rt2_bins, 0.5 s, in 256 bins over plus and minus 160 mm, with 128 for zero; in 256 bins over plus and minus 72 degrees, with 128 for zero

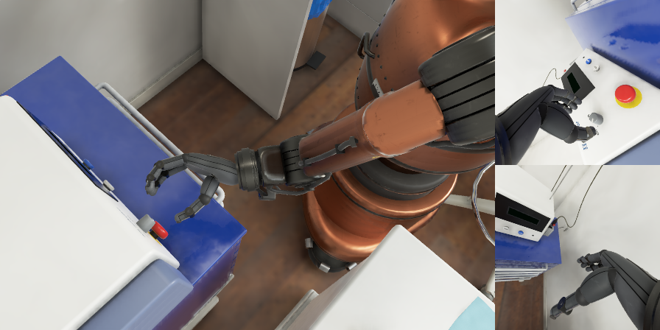R 582 26 1197, 0 0 -100, 100 0 0, 81, tips 13 -10 103, 18 89 104, 3 90 105, -11 90 102. L 604 345 999, 70 67 -22, -70 71 -9, 45, tips 12 -11 104, 18 -69 105, 3 -68 105, -10 -69 102. Camera 546 593 1671, -9 -42 -90, -100 3 8

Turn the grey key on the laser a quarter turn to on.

0 128 128 128 128 128 128 0 128 128 128 128 128 128 128 128 128 128 128 128 130 128 127 130 126 127 116 129 126 128 128 129 128 128 129 128 128 129 128
